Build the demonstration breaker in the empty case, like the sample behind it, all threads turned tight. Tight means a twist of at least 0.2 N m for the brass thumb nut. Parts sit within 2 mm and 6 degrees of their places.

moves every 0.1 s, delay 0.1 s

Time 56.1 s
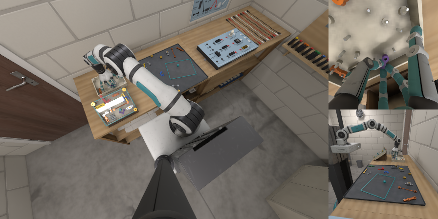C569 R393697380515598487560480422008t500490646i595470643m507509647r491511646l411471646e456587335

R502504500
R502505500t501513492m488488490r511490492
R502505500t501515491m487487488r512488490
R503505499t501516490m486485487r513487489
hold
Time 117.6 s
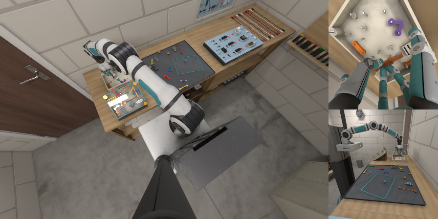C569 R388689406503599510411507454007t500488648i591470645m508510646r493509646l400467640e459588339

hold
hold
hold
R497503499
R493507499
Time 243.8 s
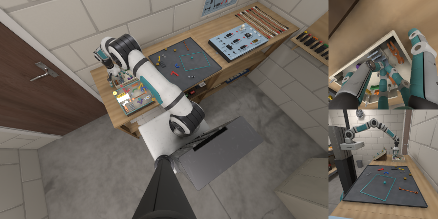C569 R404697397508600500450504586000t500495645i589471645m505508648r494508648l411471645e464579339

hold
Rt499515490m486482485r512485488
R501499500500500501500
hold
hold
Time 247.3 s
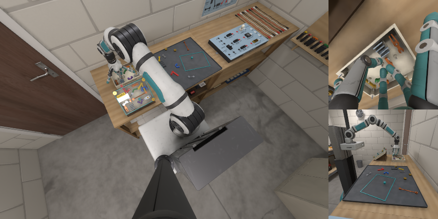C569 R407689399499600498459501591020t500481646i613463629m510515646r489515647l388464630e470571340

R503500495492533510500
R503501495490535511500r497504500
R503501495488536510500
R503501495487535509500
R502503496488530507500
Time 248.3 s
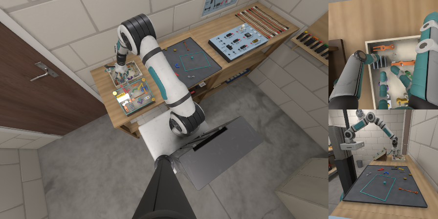C569 R407692395466593485546530584039t500472646i613463629m516522646r483522647l388464630e477568344

hold
hold
R501501500
R501503500
R502505499
R502504499
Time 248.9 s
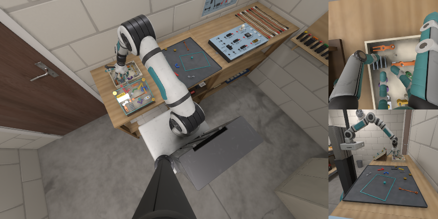C569 R407694395466593485545530584039t500472646i613463629m516522646r483522647l388464630e477568344

R501503500
R501501500
R500500499
R499500499
R499500498
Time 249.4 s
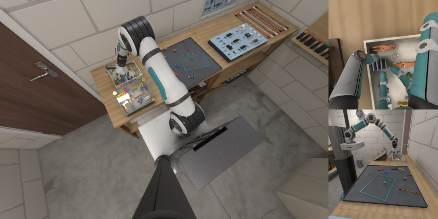C569 R407695395466593485545530584039t500472646i613463629m516522646r483522647l388464630e476569344

R499500498
R499499498
R499500498
R499500498
R500501499
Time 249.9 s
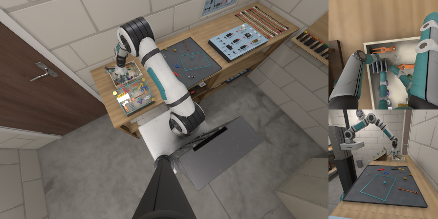C569 R406696394466593485545530584039t500472646i613463629m516522646r483522647l388464630e475570344

R501501500
R503502500
R504501501
R504500501
R503499501
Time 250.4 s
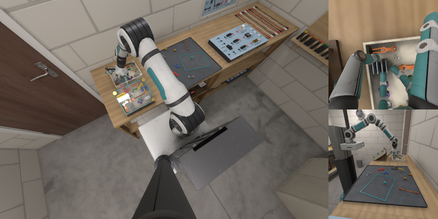C569 R406697395466593485545530584040t500472646i613463629m516522646r483523647l388464630e476570345

R503499501
hold
hold
hold
hold
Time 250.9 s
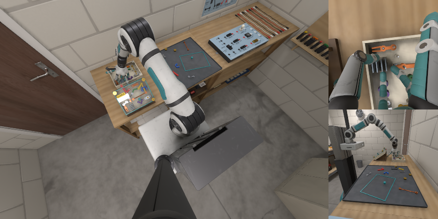C569 R407697395466593485545530584040t500472646i613463629m516522646r483523647l388464630e476571345

hold
hold
R502495500
R502490500
R502485499
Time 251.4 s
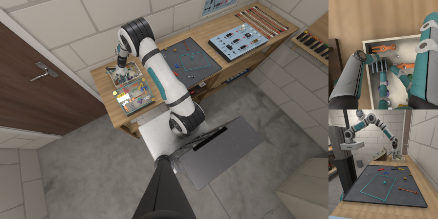C569 R407696395466593485545530584040t500472646i613463629m516522646r483523647l388464630e476569344

R501484499t500501500m499499500r501499500l499500499
R502487499501500498500t500505500m497497500r503496500
R504493499503500495500
R504496498507500491500t500505500m497496500r503496500
R504497498510500487500t500502499m499499499r501498499
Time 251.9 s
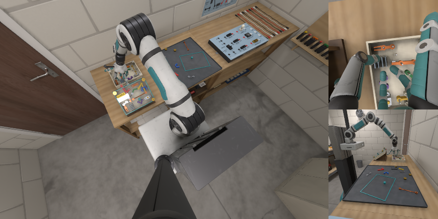C569 R408691395471595489547524585032t500476646i613463629m514520646r486520647l389464631e476565341

R504497498511501484500t500507497i498501502m496494497r504494497l500499500
R504498498512501484500t500501500i500500499m499498500r501498500l498499498
R504499498512501485500t500504499i499500501m498497499r503497499l499499499
R504500499511501486500t500508496i497501503m496494497r505494496l502501502
R503501500509501488500t500499501i501500499m501501501r500501501l499500499
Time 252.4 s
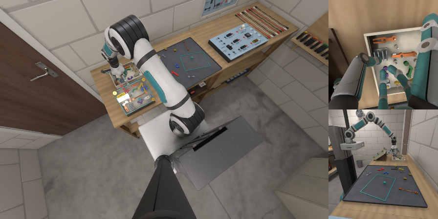C569 R410690395499600510551492586022t500481645i612463630m511516645r489516645l388464630e470565334

R503502499507500490500t500501500i499500501m499499500r501498500l500501500
R502503499504500494500t500494504i502499498m503504503r497504503l498499498
R502503499i504499497l497499497
R502502499i503499497
Ri501500499l498499498
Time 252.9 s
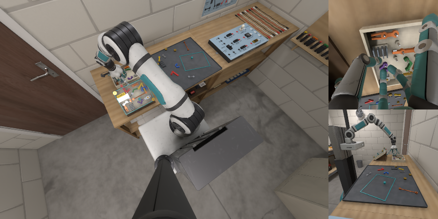C569 R411692395511598518549479584024t500480647i612463630m512517646r488516646l389464631e466567333

Rl498499498
hold
Rl499500499
R501501500
R501503500
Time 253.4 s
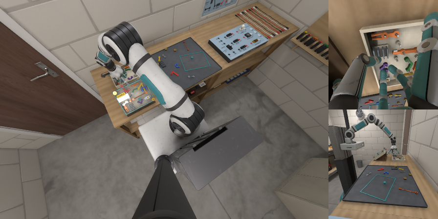C569 R411692395511598518549479584025t500479647i613463629m512517647r488517646l387463629e466567333

R501505500
R502505499
R502503499
R501502500t500499500
hold
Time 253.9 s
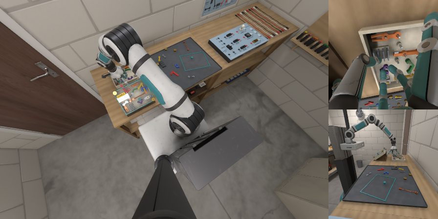C569 R411695395510598518549479584024t500481646i613463629m512517647r488517646l387464629e465569333

R501501501
Rt500497501
R501500501t500496501
Rt500496502
Rt500496502
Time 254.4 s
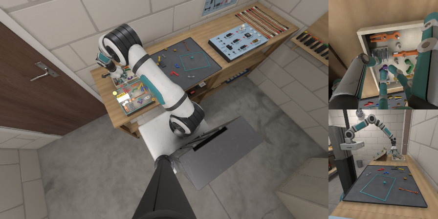C569 R411695395511598518549479585024t500481645i613463629m512517647r488517646l387464629e465569334

Rt500495502
Rt500495502
hold
R502497500t500495503
R502494499
R504493496t500496502
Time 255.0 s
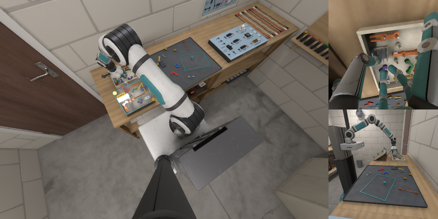C569 R411694396511598518549479585026t500478647i613463629m512517647r488517646l387464629e466568333

R505494492t500500499
R505496492t500503499
R504497495t500503499
R503498498
Rt500501499
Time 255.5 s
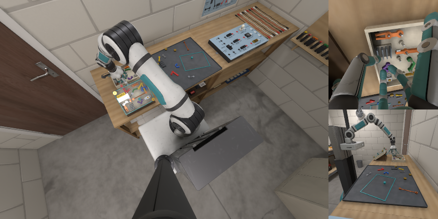C569 R413692393511598518549479584026t500478647i613463629m512517647r488517646l387464629e467565332

hold
hold
R501501499
R501503499
R501504500
R501504500
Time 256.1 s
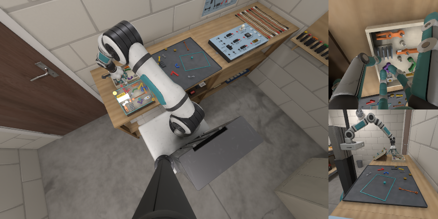C569 R412694392511598518549479584025t500479646i613463629m512517647r488517646l387464629e466566332

R502503500
R502502500
hold
R501501500t500499501
R500501501t500498502
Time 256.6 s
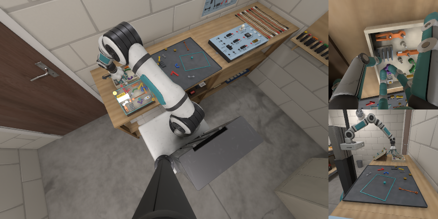C569 R412695393510598518549479584024t500480645i613463629m512517647r488517646l387464629e466567332

hold
Rt500497502
Rt500496502
R502501500
Rt500495502
R502500500t500495502
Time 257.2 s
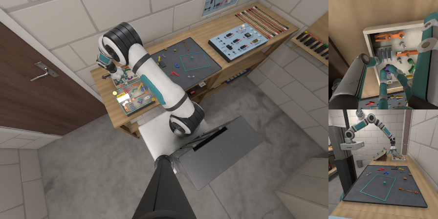C569 R412695393510598518549479585024t500481646i613463629m512517647r488517646l387464629e466567333

R502497500t500495502
R501493499t500495502
R501487499
R502483500t500503499m499498500r501499500
R506483503t500506498m499498499r501498499l501500501
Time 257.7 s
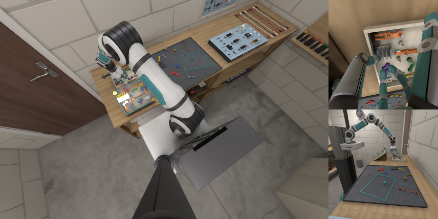C569 R412691393510598518549479585028t500476648i613463629m512517647r488517646l387464629e468565331

R510486508500501501500t500509496i496501503m497495498r503495498l504501503
R518492516499503501500t500502499i500501500m499499500r500499500l501500500
R527498525498504502500t500503499i499500501m498497499r502498499l501500501
R536501534498506503500t500498501i502499498m501501501r499502501l497499498
R543501540498508503500t500499501
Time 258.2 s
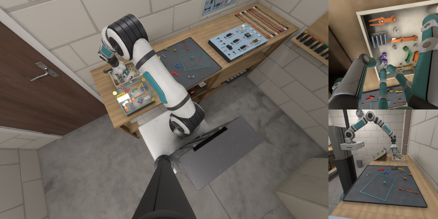C569 R421687402509598516554482582018t500483645i612464630m510514646r490514645l388464630e474562337

R546502543497510504500i501500499m501502501
R547502544496511504500
R547502544496511504500
R547502545496511504500
R547502544496511503500
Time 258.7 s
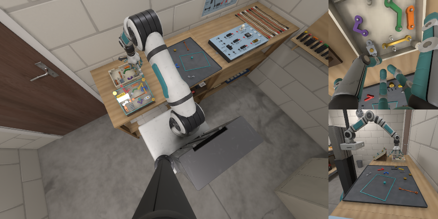C569 R446689426504600507570492571021t500481646i613464629m511515647r489515646l388464630e487568351

R545502542497510503500
R539502537497508502500
R533501531498507501500
R526501524499505501500
R520500517499503501500
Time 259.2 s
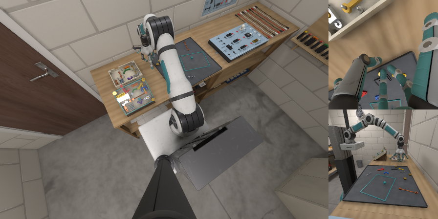C569 R466690446501600501581499559021t500481646i613464629m511515647r489515646l388464630e497579361

R512499510
R506499505
hold
hold
hold
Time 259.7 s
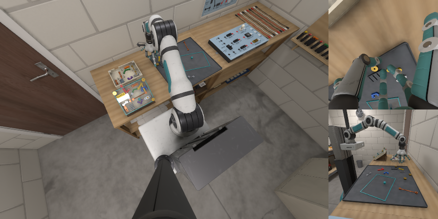C569 R471690450500600500582500558021t500481646i613464629m511515647r489515646l388464630e499582363

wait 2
R500499499
hold
R500500499
hold
R500499499
B500499500
B500492500
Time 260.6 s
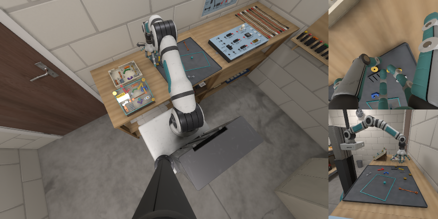C569 R471690450500600500582500558021t500481646i613464629m511515647r489515646l388464630e499582363

B500478501
B500463501
B500451501
B500445501
B500444501
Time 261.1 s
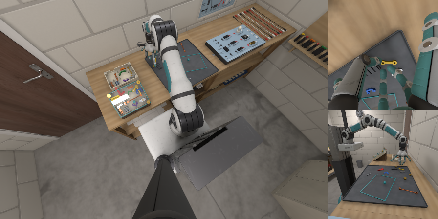C569 R471690450500600500582500558021t500481646i613464629m511515647r489515646l388464630e502582365

B500449500
B500459500
B500472501
B500487501
hold
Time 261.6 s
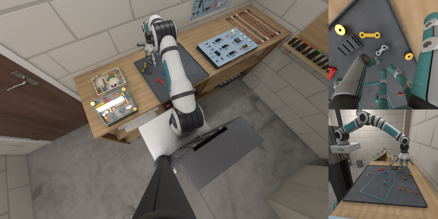C569 R470691450500600500582501558021t500481646i613464629m511515647r489515646l388464630e497582362

hold
R501503499 B500499500
R505507501500501500500
hold
R502501500
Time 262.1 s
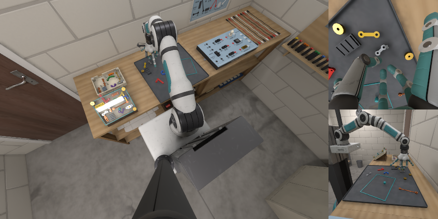C569 R471692450500600500582500557021t500481646i613464629m511515647r489515646l388464630e498583364

hold
hold
hold
hold
R500495499
R499492498500499500500
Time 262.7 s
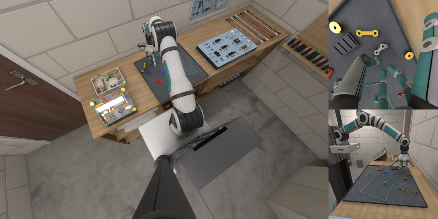C569 R471692450500600500582500557021t500481646i613464629m511515647r489515646l388464630e499583363

R497493498500494500500
R495496498500487500500
R494498498500478500500
R494499497500470500500
R494500497500463500500
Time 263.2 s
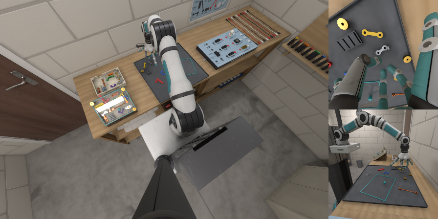C569 R469690450500600500565500576021t500481646i613464629m511515647r489515646l388464630e497582363

R494500497500458500500
R495500498500456500500
R495500498500456500500
R495501497500456500500
R495501497500455500500
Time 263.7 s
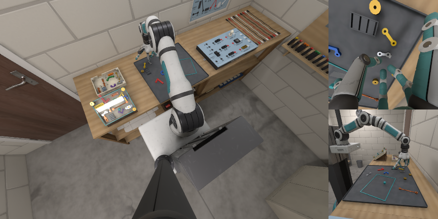C569 R465691449501600500490500600021t500481646i613464629m511515647r489515646l388464630e496582362

R495500498500455500500
R495500498500456500500
R495500497500456500500
R495500497500456500500
R495500498500456500500
